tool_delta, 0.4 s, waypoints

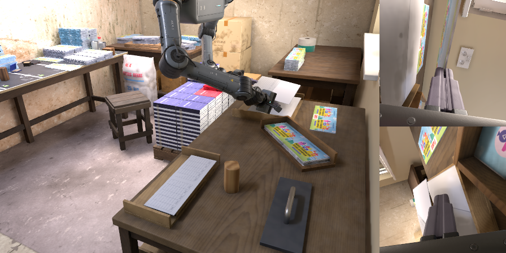R 384 516 1288, 66 45 60, -34 89 -30, 0. L 339 490 1566, 88 9 -46, 8 -100 -4, 1. Base. Camera 619, -1 43 90, 100 3 0

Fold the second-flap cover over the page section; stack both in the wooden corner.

R479479546497500499500 L500504500498500500499 B500500500
